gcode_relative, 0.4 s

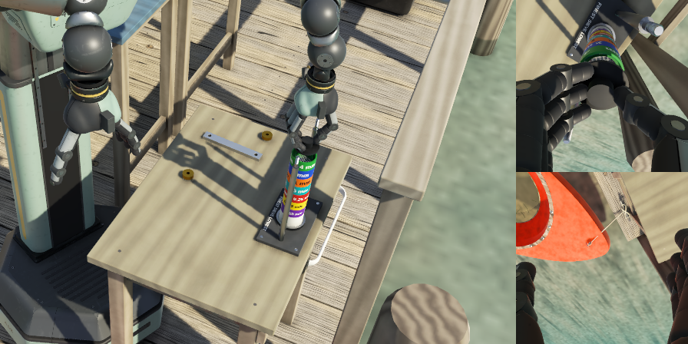R 497 -244 432, 0 0 -100, 0 100 0, 126, tips 0 -75 145, 23 74 147, 0 74 147, -23 74 147. L 587 246 280, 1 0 -100, 58 82 0, 22, tips 0 20 145, 23 -17 146, 0 -20 147, -23 -17 146. Base. Camera 1297 -751 1334, -46 55 -70, 69 72 11

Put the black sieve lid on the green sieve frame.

T2 G91 G1 X-1.4 Y0.5 Z-0.1 A0.0 B0.0 C0.0 S6.9
T2 M100 (thumb) 0.0 1.3 0.0
T2 M100 (middle) 0.0 -1.0 -0.6
T2 M100 (ring) 0.0 -1.3 -0.8
